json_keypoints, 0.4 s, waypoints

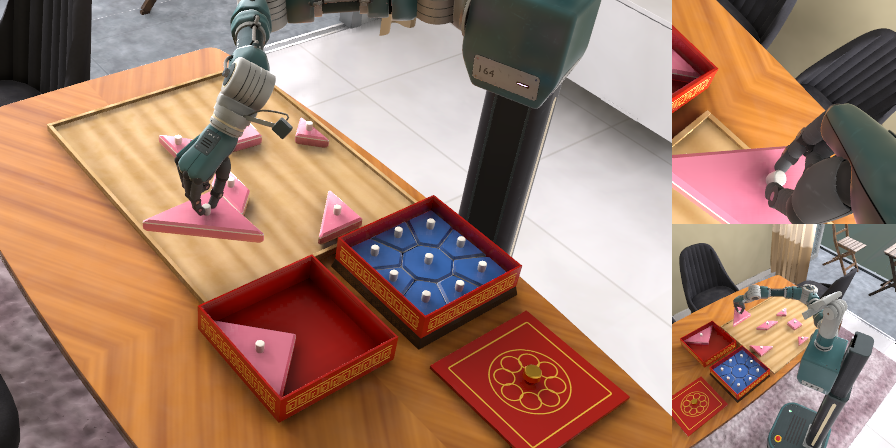R 632 -284 870, 0 0 -100, 98 -17 0, 3, tips 15 34 124, 16 60 125, 7 45 63, -10 43 56, -22 41 51. Base. Camera 1622 486 1909, -68 -35 -65, -53 84 9
{"arm": {"points": [632.1, -283.9, 989.6, 620.5, -282.4, 869.7, 643.2, -286.4, 869.6], "thumb": [15.5, 34.3, 123.5], "index": [15.8, 59.6, 124.7], "middle": [6.9, 45.1, 63.0], "ring": [-10.2, 42.5, 55.8], "little": [-21.9, 41.5, 50.9]}, "base": [0.0, 0.0, 0.000]}

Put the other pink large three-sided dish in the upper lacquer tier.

{"arm": {"points": [680.0, -138.5, 989.7, 670.1, -139.9, 869.7, 689.8, -136.6, 869.7], "thumb": [15.8, 40.4, 121.7], "index": [16.7, 53.6, 122.7], "middle": [6.9, 44.7, 63.2], "ring": [-10.6, 42.1, 56.3], "little": [-21.3, 41.0, 51.2]}, "base": [0.0, 0.1, 0.000]}
